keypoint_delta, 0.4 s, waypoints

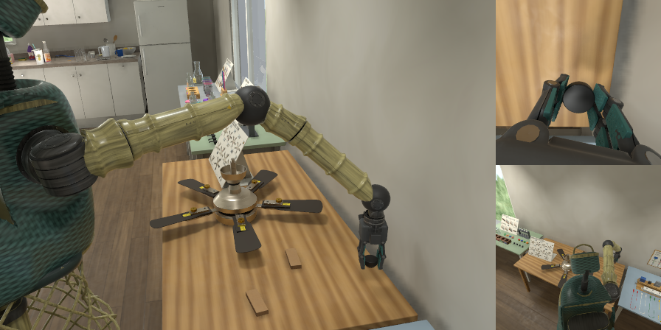R 372 844 1166, 1 100 0, 100 -1 -9, 43. Base. Camera 1708, -2 39 92, 100 4 0

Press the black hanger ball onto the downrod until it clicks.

R501462500507500498489501500 B500500500
